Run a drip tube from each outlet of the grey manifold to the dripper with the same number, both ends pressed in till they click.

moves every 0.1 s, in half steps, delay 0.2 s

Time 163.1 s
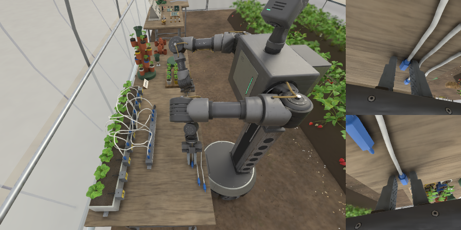C549 R523716509500582558400500499022e506612501 L522716349501581442600500502023e508611357

hold
hold
hold
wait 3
R498486499 L500484500
R500464497 L500464503503500500500
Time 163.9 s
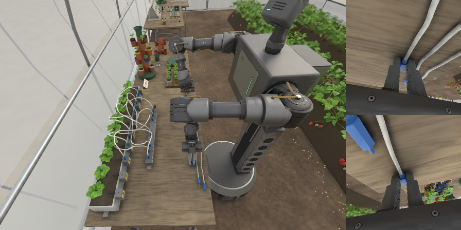C549 R523716509500581558400500499012e506613501 L523716349501581442600500502012e508611357

R500428490493506500500 L500430507507496500500
R503402482487514500500 L500402513514490501500
R501386466479522502500e522376551 L501386516522484501500
R498386452473528503500e534370555 L497386515526480502500
R487386433468534503500e546376559 L482388504532476504500
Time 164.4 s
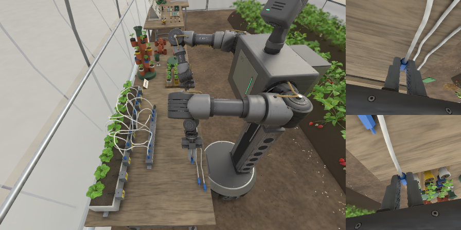C549 R523701506502585552400500506012e508594508 L522700351503586448600500506012e508592348

R475394422465536507500e551394555 L466396492535474506500
R462406410463538510500e548416546 L447406478537472507500
R451416402463538513500e539440534 L428418467537472510500
R440432396464538515500e527460517 L411434459538472513500
R434446391465538517500e513474502 L400446454537472515500
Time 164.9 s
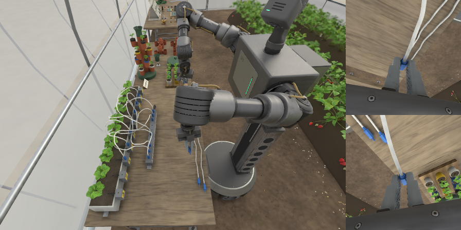C549 R517674487508597523407499535012e519569520 L514673349506597476596500528012e519567315

R427460387466538519500e500490490 L390458451535472516500e556502404
R424470384466540522500e487502480 L384470449534472518500e545516422
R423484386468540526500e478512469 L382484450533472519500e533530435
R420494383470540530500e469518455 L378492450533472522500e526542445
R421500382472540531500e465522439 L378498450533470527500e519548454
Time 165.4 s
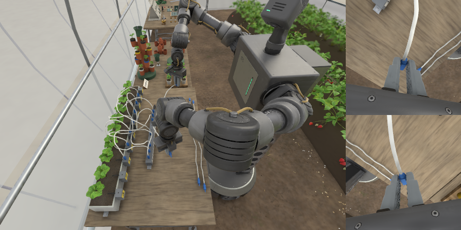C549 R500662459494600493424500565012e518566516 L487662337495599509586500551012e533569291

R421502382473540533500e463524425 L380502451531470528500
R423506386475542537500e462526407 L383506456532468531500
R428514389477544541500 L387510461531468533500
R439540405482546544500 L403524470528466536500
R448570422486546547500 L419542478529466539500
